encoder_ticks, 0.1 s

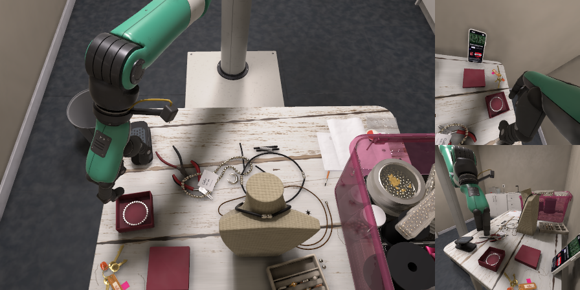R joints 24 29 72 -6 -77 13, 706 -270 150, -16 12 -98, 78 -59 -21, 39, tips 22 17 145, 22 99 146, 9 54 93. Camera 986 -92 753, -50 1 -86, 1 100 0
2317,2379,2872,1982,1172,2201,39,22,17,145,22,99,146,9,54,93

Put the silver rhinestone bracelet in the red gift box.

done
